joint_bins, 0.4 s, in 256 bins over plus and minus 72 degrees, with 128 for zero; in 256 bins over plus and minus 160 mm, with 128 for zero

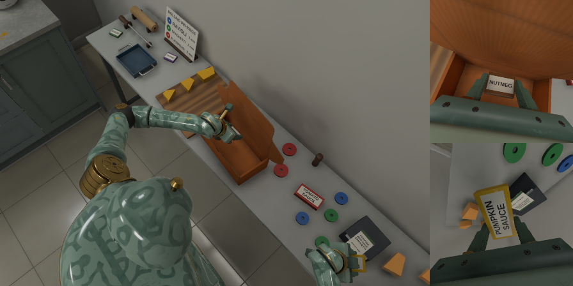R joints 49 55 -64 113 53 -103 -47, 511 -346 145, 57 -37 -74, 67 73 15, 52. L joints 47 54 -59 110 56 -77 -105, 533 269 139, 60 -4 -80, -4 -100 2, 58. Torso joints 396. Base. Camera 86 -180 1227, 29 37 -88, 78 -63 -1

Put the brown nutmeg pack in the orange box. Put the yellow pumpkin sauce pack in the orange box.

129 125 127 132 126 120 129 111 130 137 129 116 138 144 102 130 128 128 128 128
